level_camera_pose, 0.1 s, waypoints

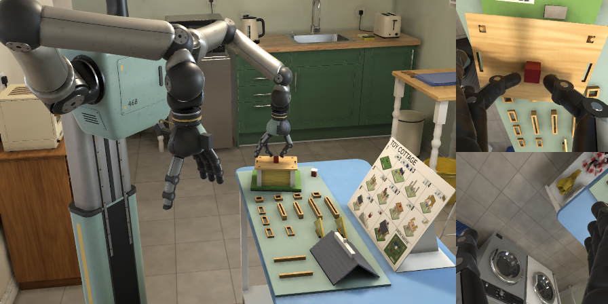R -92 480 948, 0 100 0, 57 0 82, 126, tips 0 -75 145, 23 74 147, 0 74 147, -23 74 147. L 172 777 1818, -6 100 1, 99 6 -10, 25, tips 0 23 144, 23 -79 145, 0 -20 146, -23 -79 145. Base. Camera 1722, -1 39 92, 100 3 0
R477620487500600500557500582126t500500500i500500500m500500500r500500500 L543694704494600501599506490025t500500500i500500500m500500500r500500500 B500500500

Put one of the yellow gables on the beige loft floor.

L543689704494600501599506490027t500501500i500488493m500499500r500488493 B500499500
